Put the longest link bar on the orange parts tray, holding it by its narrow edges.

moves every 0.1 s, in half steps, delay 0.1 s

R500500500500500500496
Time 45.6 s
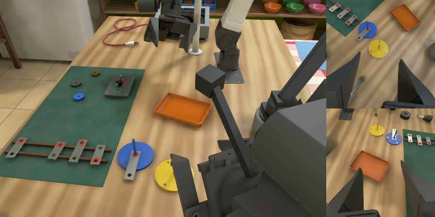C539 R507574402492549413402478497075 L514574317471566569593501538075

R497502491504494510500
R491504476511484526495
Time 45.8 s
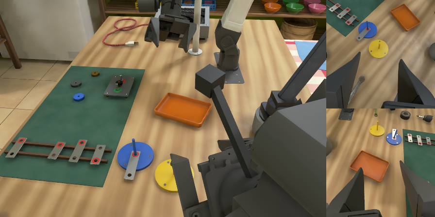C539 R507574402492549413403478497071 L514574316471566569593501538075

R482508453520468550500
R476512432528454570495
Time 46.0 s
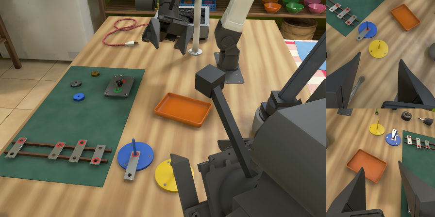C539 R506574399492552415406468489067 L514574317471566569593501538075

R470514415535440580500
R466516405540434581496
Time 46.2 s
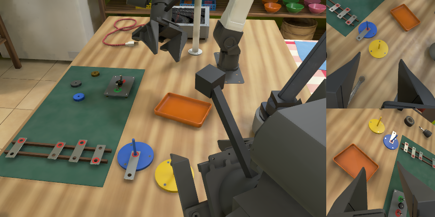C539 R504576391492559420421447469062 L514574317471566569593501538075

R464516399540426581500
R466518399538422577495
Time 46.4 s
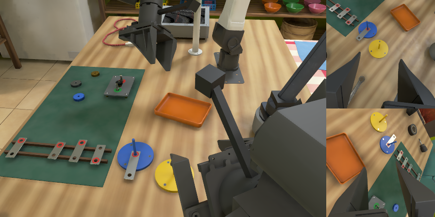C539 R500577382492567427448434445058 L514574316471566569593501538075

R466518399538418571500
R466518399538414569496
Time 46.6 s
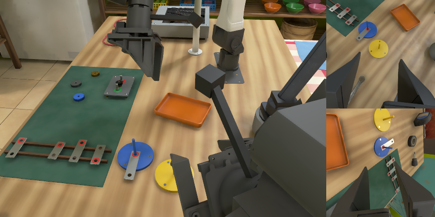C539 R496578372492574434483433427053 L514574316471566569593501538075

R469520399536412563500
R472526402533410557496
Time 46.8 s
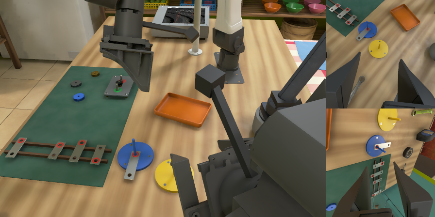C539 R492580361492581441521444420049 L514574317471566569593501538075

R473536403530406554500
R475548408526406553495
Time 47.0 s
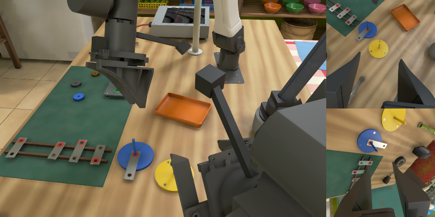C539 R489582352493585448555460427045 L514574317471566569593501538075

R480558419520410547500
R486566439515422538500
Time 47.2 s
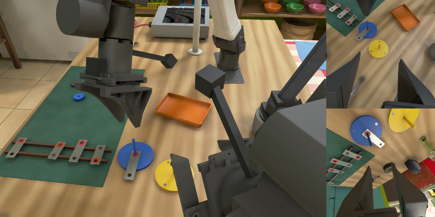C539 R486586343492587452581477446040 L514574317471566569593501538075

R491566456512436530500
R495560472508454523500
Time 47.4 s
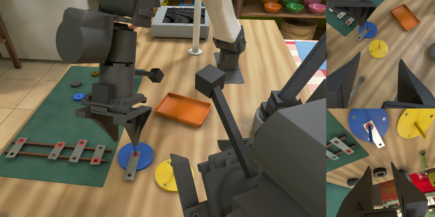C539 R485593337493589454594490468040 L514574316471566569593501538075

R496546482504470516500
R497532491501484507500
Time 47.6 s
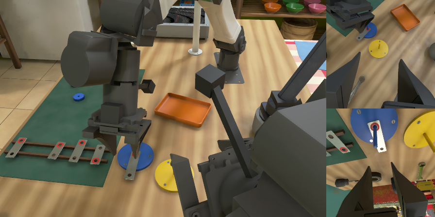C539 R484598335494589456598498482040 L514574317471566569593501538075

R499520496
hold
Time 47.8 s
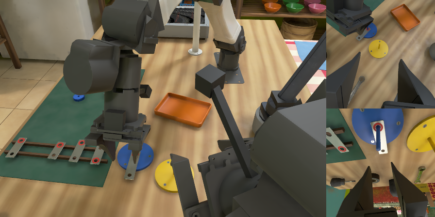C539 R484600334493589455599500486040 L514574317471566569593501538075

hold
hold
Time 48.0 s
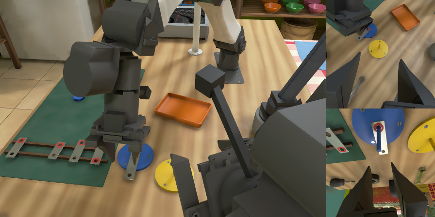C539 R484600334494589455599500486040 L514574317471566569593501538075

R506524500499500496500
R510538502497502491500
R514546503497502491500
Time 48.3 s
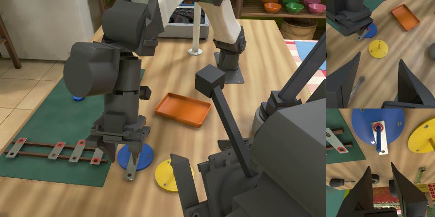C539 R484601334494589454599499485040 L514574317471566569593501538075

R507540502496504493500
R503532500
